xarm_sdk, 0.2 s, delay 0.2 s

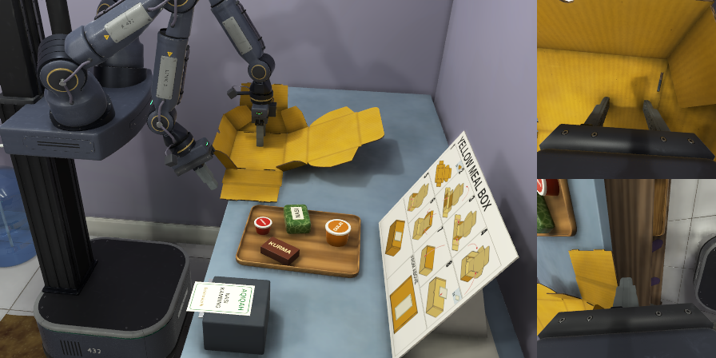R 409 -186 810, 54 2 -84, -84 -3 -54, 0. L 504 89 815, 0 0 -100, -3 100 0, 60. Base. Camera 684 -1391 1593, -9 84 -53, 99 11 2
right.set_servo_cartesian([409.2, -186.0, 809.7, -147.5, 0.2, -87.9])
right.set_gripper_position(0)
left.set_servo_cartesian([503.9, 88.7, 814.9, -180.0, 0.1, -178.4])
left.set_gripper_position(463)
base.move(0.0, 0.0, 0.0)

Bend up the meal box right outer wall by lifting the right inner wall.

right.set_servo_cartesian([403.0, -194.6, 760.3, -145.3, 0.0, -88.4])
left.set_servo_cartesian([503.9, 88.9, 809.2, -180.0, 0.1, -178.5])
